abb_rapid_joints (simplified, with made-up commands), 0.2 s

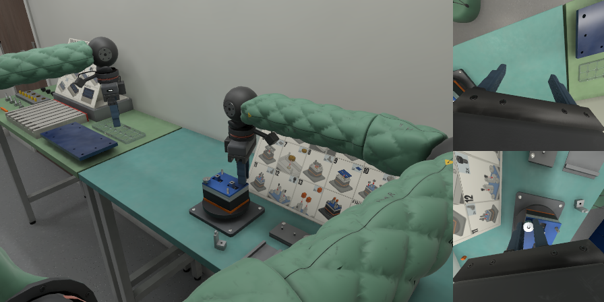R joints 91 30 -92 102 -90 88 153, 755 -8 970, 0 0 -100, -99 -17 0, 19. L joints 103 63 -97 98 96 -93 -10, 785 459 1063, 0 0 -100, 71 71 0, 88. Torso joints 641. Camera 6 -388 1487, 77 44 -46, 47 -88 -5
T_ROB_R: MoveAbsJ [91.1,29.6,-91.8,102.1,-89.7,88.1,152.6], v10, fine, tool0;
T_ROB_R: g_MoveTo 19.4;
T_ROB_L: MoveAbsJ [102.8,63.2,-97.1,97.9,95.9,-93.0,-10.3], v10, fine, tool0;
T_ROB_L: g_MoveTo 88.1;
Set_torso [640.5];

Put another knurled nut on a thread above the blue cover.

T_ROB_R: MoveAbsJ [90.9,29.6,-91.7,102.1,-89.8,88.2,165.1], v10, fine, tool0;
T_ROB_R: g_MoveTo 0.3;
